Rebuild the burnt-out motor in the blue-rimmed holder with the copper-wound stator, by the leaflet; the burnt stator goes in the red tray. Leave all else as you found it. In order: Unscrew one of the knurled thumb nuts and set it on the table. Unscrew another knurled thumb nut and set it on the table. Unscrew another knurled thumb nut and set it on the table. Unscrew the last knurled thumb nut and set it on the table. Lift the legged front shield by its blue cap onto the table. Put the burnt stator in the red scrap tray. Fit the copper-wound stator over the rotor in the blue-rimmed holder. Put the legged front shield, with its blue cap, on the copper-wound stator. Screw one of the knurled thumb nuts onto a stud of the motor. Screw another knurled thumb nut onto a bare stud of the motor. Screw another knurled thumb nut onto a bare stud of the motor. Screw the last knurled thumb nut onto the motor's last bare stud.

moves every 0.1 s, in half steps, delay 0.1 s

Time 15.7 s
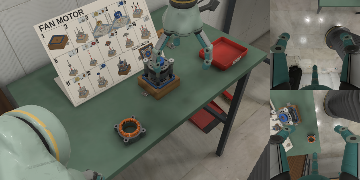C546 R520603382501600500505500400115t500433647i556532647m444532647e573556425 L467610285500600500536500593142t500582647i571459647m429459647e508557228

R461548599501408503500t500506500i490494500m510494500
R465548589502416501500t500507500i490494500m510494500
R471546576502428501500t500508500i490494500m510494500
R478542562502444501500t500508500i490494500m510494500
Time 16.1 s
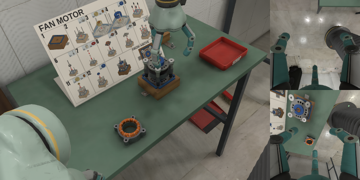C546 R513611397501600499551499414092t500441647i545526647m455526647e576558429 L467610286500600500536500593142t500582647i571459647m429459647e508557228

R483536549501456503500t500508500i490494500m510494500
R488530535501466503500t500508500i489494500m510494500
R492528528502474501500t500509500i489494500m511494500
R493524522502480501500t500512500i489494500m511494500
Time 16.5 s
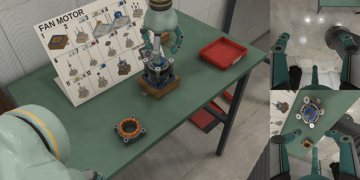C546 R510617405500600500571500430066t500452647i533519647m467519647e576561430 L467610286500600500536500593142t500582647i571459647m429459647e508557228

R494522517500484500500t500512500i489494500m511494500
R496520514500486500500t500512500i490494500m510494500
R498518511500488500500t500512500i495497500m505497500
R499516509t500512500i496498500m504498500
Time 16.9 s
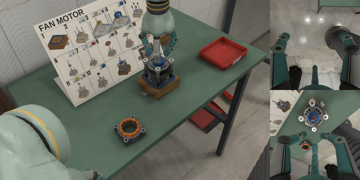C546 R509621408500600500578500437035t500469647i520511647m481511647e576564431 L467610286500600500536500593142t500582647i571459647m429459647e508557228

R500516507500494500500t500507500i498499499m502499499
R500514504500494500500t500508497i486492494m514492494
R500514504t500504500i499499500m501499500
R501512503t500506498i494496497m506496497
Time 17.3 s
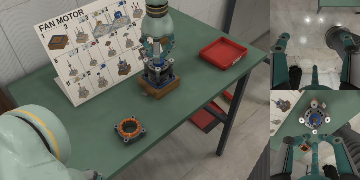C546 R508624409500600500580500440016t500479645i512507644m488507644e576565431 L467610286500600500536500593142t500582647i571459647m429459647e508557228

R501512503t500514494i487492492m513492492
R502510501500498500500t500500501i504503502m496503502
R502510501
R503510499
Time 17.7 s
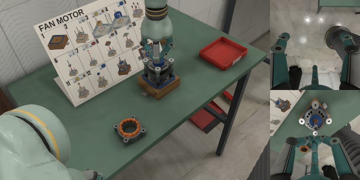C546 R508626409500600500580500441009t500485644i510505644m490505644e575566431 L467610286500600500536500593142t500582647i571459647m429459647e508557228

R503510499
R503510499m498501500
R503508499
R503508499i501500500
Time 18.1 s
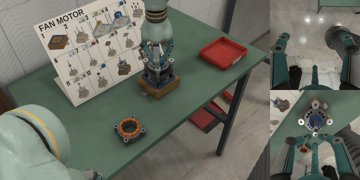C546 R508628409501600500581499441023t500480647i517510647m483510647e575567431 L467610286500600500536500593142t500582647i571459647m429459647e508557228

R503506499
R503504499
hold
hold
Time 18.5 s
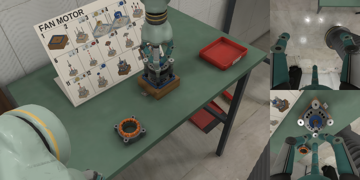C546 R508629409501600500581500441024t500480647i517510647m483510646e575568431 L467610286500600500536500593142t500582647i571459647m429459647e508557228

hold
hold
hold
R504498500
R506496499
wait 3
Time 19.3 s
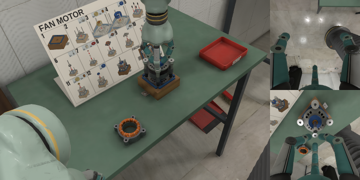C546 R508629409501600500581499441024t500480647i517510647m483510646e575568432 L467610286500600500536500593142t500582647i571459647m429459647e508557228

hold
R502508501501526503500
R502518501501552503500
R504528500499574502500
R504530500500580500500
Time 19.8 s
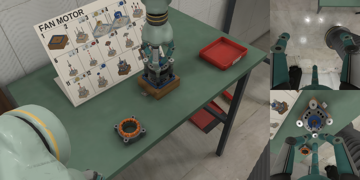C546 R508631409500600500574500433024t500480647i517510647m483510646e576569432 L467610285500600500536500593142t500582647i571459647m429459647e508557228

R503526499500572500500
R503520499500558500500t500504500i496498500m503498500
R503510499499536502500t500505500i495497500m504498500
R503504499t500505500i495497500m504498500
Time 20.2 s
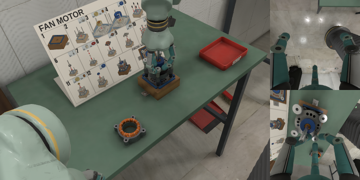C546 R508636410500600500539500408020t500482647i516509647m484509646e576574433 L467610286500600500536500593142t500582647i571459647m429459647e508557228

Rt500505500i499500500m504497500
R503500499500502500500t500502499i496498498m502498499
Rt500505497i491495495m507496496
Rt500508495i487493493m511494493
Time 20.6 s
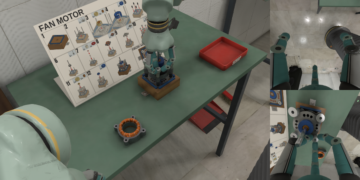C546 R508636410499600500534500406016t500485647i514508647m486509647e576575433 L467610286500600500536500593142t500582647i571459647m429459647e508557228

Rt500507496i490495495m508495495
R503498499500492500500t500506497m507495496
R503498499500454500500
R501498498500410500500
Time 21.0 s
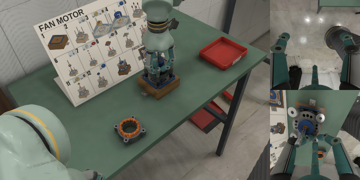C546 R508636410499600500536500407014t500486646i513508646m486508646e576574433 L467610286500600500536500593142t500582647i571459647m429459647e508557228

R501496498502374501500
R501496498502356501500
R501498498502350501500t500507497i492494496m510497496
R501498498502356501500t500505498i493495497m508497497
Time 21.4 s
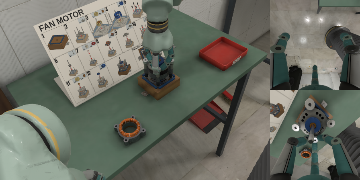C546 R508636410500600500586500448014t500485646i513508646m486507646e576571432 L467610286500600500536500593142t500582647i571459647m429459647e508557228

R503498499500394500500t500502499i498498499m503499499
R503498499500446500500t500499500i500501500m499500500
R503498499500524500500t500498500i501501500m498501500
R503500499500588500500
